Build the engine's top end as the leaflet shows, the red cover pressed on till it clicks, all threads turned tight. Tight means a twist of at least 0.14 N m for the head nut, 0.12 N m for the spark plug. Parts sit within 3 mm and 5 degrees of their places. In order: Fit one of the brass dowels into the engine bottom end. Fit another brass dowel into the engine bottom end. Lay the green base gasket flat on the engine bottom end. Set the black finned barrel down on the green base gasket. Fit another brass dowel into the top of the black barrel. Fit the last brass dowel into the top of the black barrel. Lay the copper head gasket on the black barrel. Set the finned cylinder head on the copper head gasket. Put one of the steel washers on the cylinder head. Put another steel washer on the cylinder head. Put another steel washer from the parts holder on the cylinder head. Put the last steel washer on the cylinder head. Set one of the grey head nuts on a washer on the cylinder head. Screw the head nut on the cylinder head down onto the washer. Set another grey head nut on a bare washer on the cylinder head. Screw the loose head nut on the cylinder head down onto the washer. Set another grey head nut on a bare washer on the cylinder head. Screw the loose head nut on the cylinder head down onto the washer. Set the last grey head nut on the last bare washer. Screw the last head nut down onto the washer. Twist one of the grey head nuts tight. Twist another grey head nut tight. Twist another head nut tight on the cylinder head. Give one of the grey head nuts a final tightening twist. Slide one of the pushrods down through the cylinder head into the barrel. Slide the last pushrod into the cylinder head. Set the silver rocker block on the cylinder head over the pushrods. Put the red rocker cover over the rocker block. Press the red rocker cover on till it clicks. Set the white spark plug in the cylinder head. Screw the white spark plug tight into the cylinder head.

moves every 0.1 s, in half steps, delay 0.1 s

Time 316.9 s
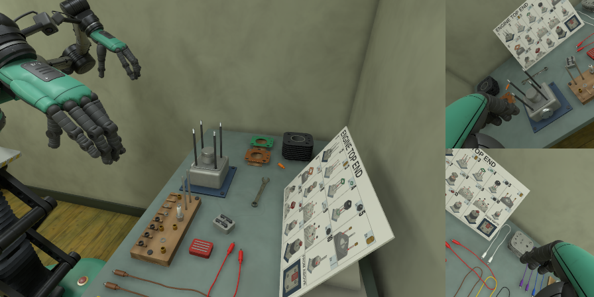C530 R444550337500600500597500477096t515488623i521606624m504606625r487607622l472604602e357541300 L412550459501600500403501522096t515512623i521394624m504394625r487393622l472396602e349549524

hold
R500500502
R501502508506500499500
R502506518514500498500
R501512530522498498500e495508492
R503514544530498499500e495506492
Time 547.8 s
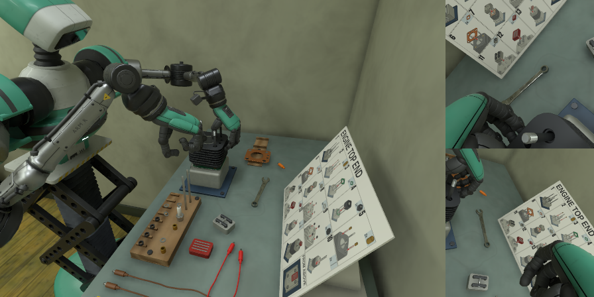C530 R476579376499600498591502542011t518528607i517565608m506543575r490540566l478539560e397576325 L497606444477596515413472541030t522478624i521432627m505435625r487439621l472442609e453567524

L497488494500504504500
hold
L498488496500500504500
L498488498500498504500
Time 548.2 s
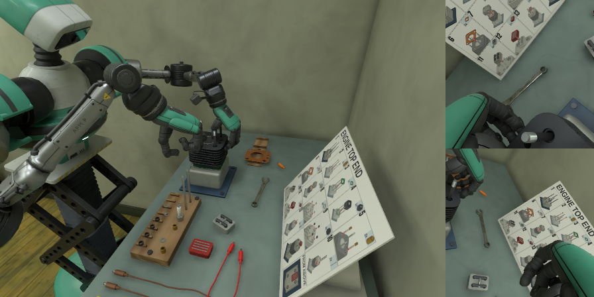C530 R476579376499600498591502542011t518528607i517565608m506543575r490540566l478539560e397576325 L497606444477596516414472542030t522478624i521433627m505435625r487440621l472442609e453567524

L498490498501496506500
hold
L498488498500498504500
L498488500500496504500
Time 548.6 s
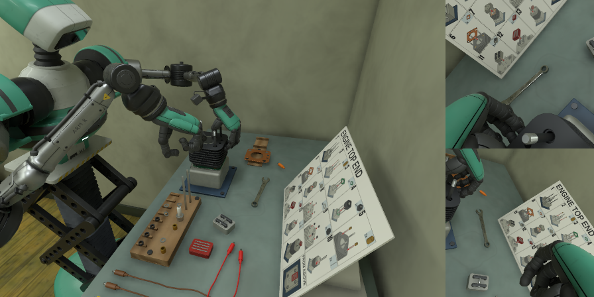C530 R476579376499600498591502542011t518528607i517565608m506543575r490540566l478539560e397576325 L498606444476596515413472541030t522478624i521433627m505435625r487440621l472442609e453567524

hold
L498490500502496504500
hold
L498488500500496504500
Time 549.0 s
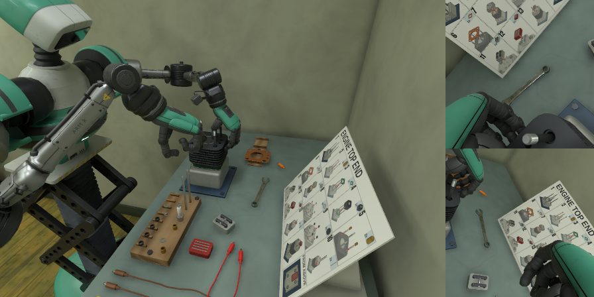C530 R476579375499600499591502542011t518528607i517565608m506543575r490540566l478539560e397576325 L497606444476596514412473539030t522478624i522433627m505435625r487439621l472442609e453567524

L498490502501496506500
hold
L498490502502496504500
hold
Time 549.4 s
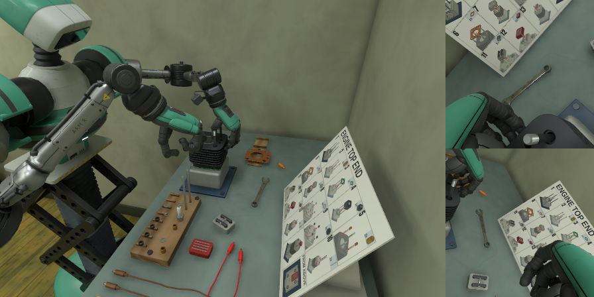C530 R476579375499600499591502542011t518528607i517565608m506543575r490540566l478539560e397576325 L497606444476596514412472538030t521478624i522433627m505435625r487439621l472442609e453567524

L498490500
L498490500501502506500
L498490498
L498490498501502506500
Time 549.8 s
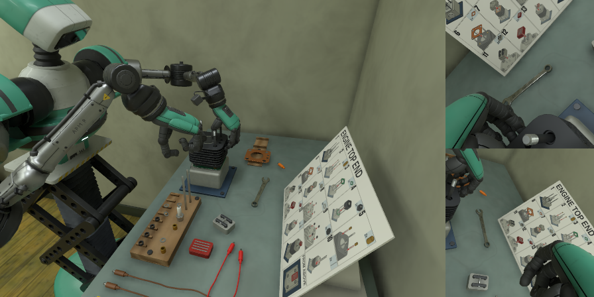C530 R476579375499600499591502542011t518528607i517565608m506543575r490540566l478539560e397576325 L497606444476596514411473537030t521478624i522433627m505435625r487439621l472442609e453567524

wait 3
L498490500
L498494500
L498496500
L498498500
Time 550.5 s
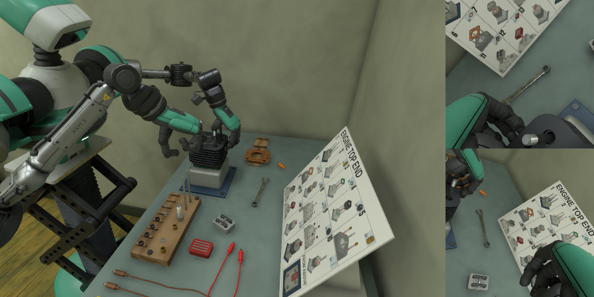C530 R476579376499600499591501542011t518528607i517565608m506543575r490540566l478539560e397576325 L497606444476596514412472538030t521478624i522433627m505435625r487439621l472442609e453567524

L498502500
L498504500
L498506500
L498508500
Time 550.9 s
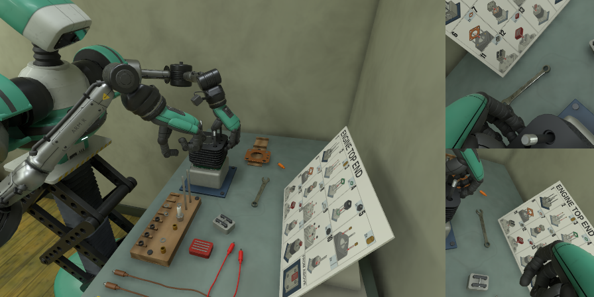C530 R475578376499600499591501542011t518528607i517565608m506543575r490540566l478539560e397576325 L497606444476596514412473538030t521478624i522433626m505435625r487439621l472442609e453567524

L498510500m500517493r502506498
L498512500
L502490500
L500488500
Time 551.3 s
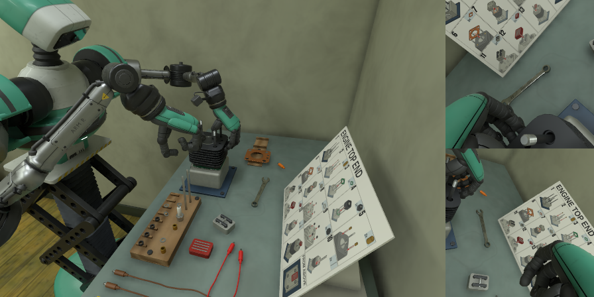C530 R475578376499600498591501542011t518528607i517565608m506543575r490540566l478539560e397576325 L498607444476596514412473538030t521478624i522433626m505435625r488439621l472442609e453568524

hold
hold
hold
hold
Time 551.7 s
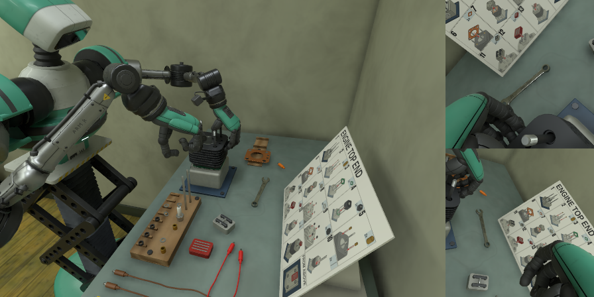C530 R476579376499600499591501542011t518528607i517565608m506543575r490540566l478539560e397576325 L497607444476596515412472538030t521478624i522433626m505435625r488439621l472442609e453568524

L498492500
L498494500
L498496500
L498498500500498504500
L498500502500496504500
L498502500500498504500
L498502500503502506500
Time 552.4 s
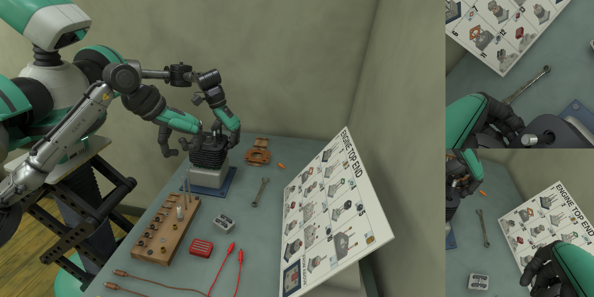C530 R475578376499600499591501542011t518528607i517565608m506543575r490540566l478539560e397576325 L497607444476596514411473537030t521478624i522433626m505435625r488439621l472442609e453568524

L498504498503506506500
R500500500 L498506498
hold
L498508500500498504500
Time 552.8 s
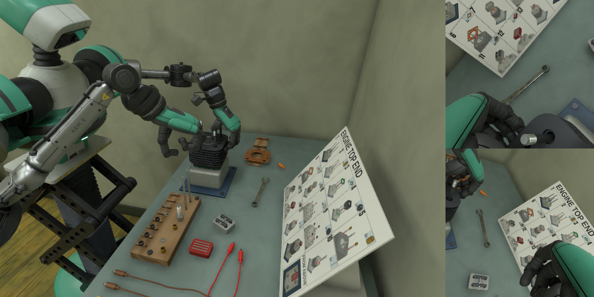C530 R475578376499600498591501542011t518528607i517565608m506543575r490540566l478539560e397576325 L498607444476596515412472539030t522478624i522433626m504435625r489439621l472442609e453568524

L498508502500494504500
L498508502501494506500m500516493r500505499
L498510500501498506500
L498512500503502506500
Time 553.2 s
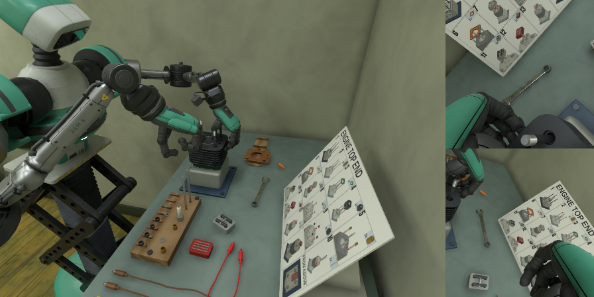C530 R475579375499600499591501542011t518528607i517565608m506543575r490540566l478539560e397576325 L497607444476596514411473537030t521479624i522433626m504435625r488439621l472442609e453568524

L498512498502504504500
L498512498503504506500
L498512500501502506500
L498512500501498506500
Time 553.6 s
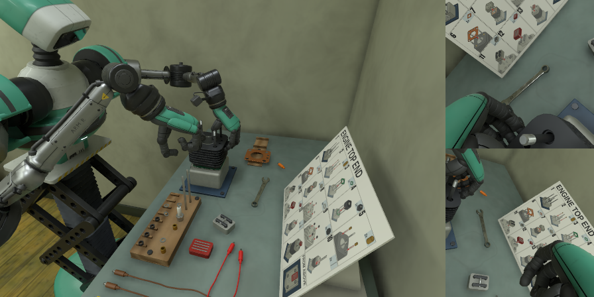C530 R475578376499600498591501542011t518528607i517565608m506543575r490540566l478539560e397576325 L497607444476596515412472540029t521478624i521433626m503436625r488439621l472442609e453568523

hold
hold
hold
L498512502500498502500
hold
